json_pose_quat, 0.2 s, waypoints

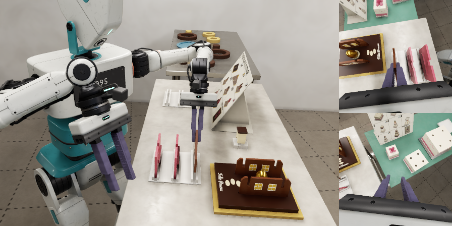R 509 -199 269, 40 3 -91, 9 -100 0, 40. L 391 223 138, 26 -30 -92, -76 -65 0, 8. Base. Camera 959 -519 736, -61 64 -47, 72 70 2
{"right": {"position": [0.509, -0.199, 0.269], "rotation": [0.007, -0.977, -0.044, -0.207], "gripper": 0.040}, "left": {"position": [0.391, 0.223, 0.138], "rotation": [0.083, 0.890, -0.408, 0.183], "gripper": 0.008}, "base": [0.000, 0.000, 0.000]}

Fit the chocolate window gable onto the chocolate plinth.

{"right": {"rotation": [0.008, -0.978, -0.040, -0.206]}, "left": {"position": [0.443, 0.242, 0.157], "rotation": [0.084, 0.892, -0.407, 0.180], "gripper": 0.000}}
